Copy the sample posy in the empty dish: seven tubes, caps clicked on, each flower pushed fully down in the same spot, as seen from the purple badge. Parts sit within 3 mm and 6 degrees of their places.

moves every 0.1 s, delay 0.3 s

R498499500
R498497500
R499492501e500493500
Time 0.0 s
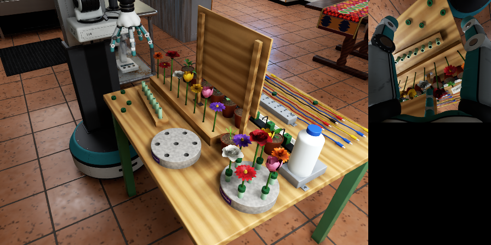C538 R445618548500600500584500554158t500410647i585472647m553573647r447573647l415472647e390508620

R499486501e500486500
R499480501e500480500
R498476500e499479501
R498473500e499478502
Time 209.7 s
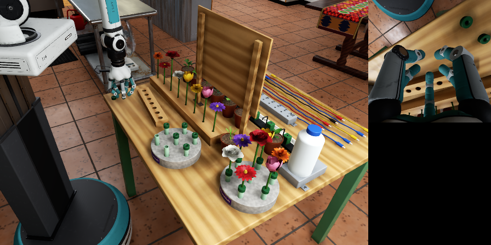C538 R430670532500600500580500560039t500472647i527492646m516523647r484522646l474491646e422506520

R478519524501498500500
R489518513501498500500
R496511504
R499503501
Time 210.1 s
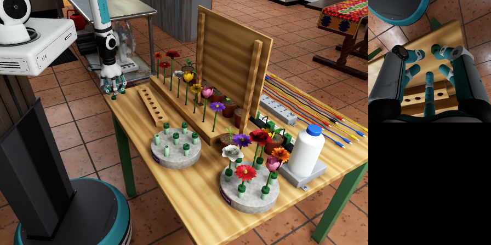C538 R415678549500600500577500564039t500472647i527492646m516523647r484522646l474491646e409514537

hold
R500499500500500500500
hold
hold
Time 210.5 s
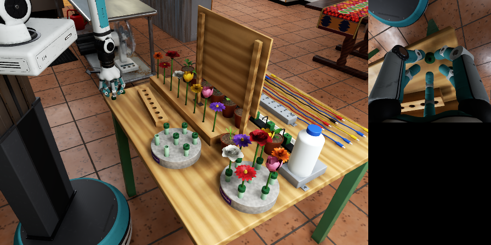C538 R415681550500600500576500565039t500472647i527492646m516523647r484522646l474491646e408517539

R499506498
R499512498
R499514499
R500512499
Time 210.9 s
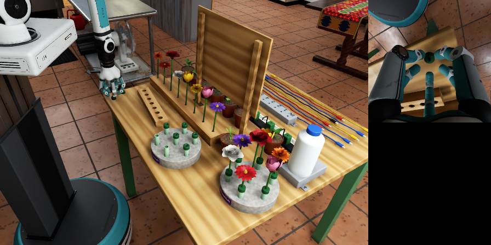C538 R415682550500600500576500565039t500472647i527492646m516523647r484522646l474491646e408518539

R500507499
hold
hold
R499499499t500502500i499500500m499499500r500499500l501501500
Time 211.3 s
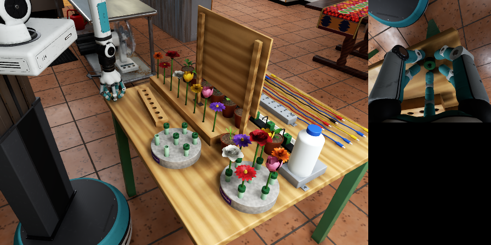C538 R415687550500600500576500565039t500472647i527492646m516523647r484522646l474491646e409522541

Rt500505500i496501500m497496500r502497500l504502500
Rt500505500
Rt500505500i496501500m497496500r503497500l504501500
Rt500505500i496501500m497496500r503497500l504501500
Rt500505500i496501500m497496500r503497500l504501500
Rt500505500i495501500m497496500r502496500l504501500
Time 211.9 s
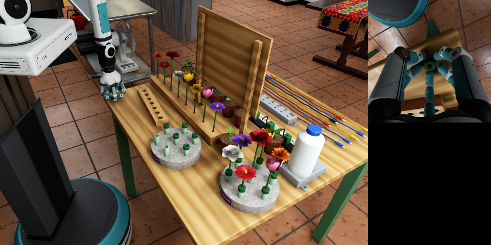C538 R415687550500600500576500565033t500476647i524492646m514520647r485520646l476493646e409523541

Rt500505500i495502500m497496500r502496500l504501500
Rt500500499i495502500m500499500r502496500l504501500
Rt500499499i495502500r501500500l505502500
Rt500503499i498501499m498497498r501499499l501501499
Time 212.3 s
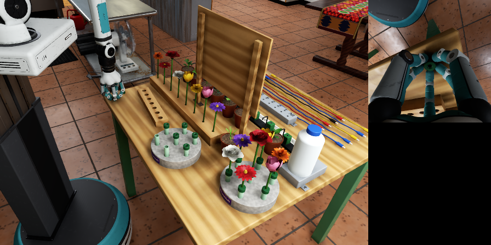C538 R415687550500600500576500565023t500482647i520493647m511516647r488517646l481494646e409523541

Rt500508498i493502496m495492496r504494496l506502496
Rt500511496i488504493m492488493r508490494l511503493
Rt500511494i486505491m490486491r509488492l514504492
Ri487504492l513504493
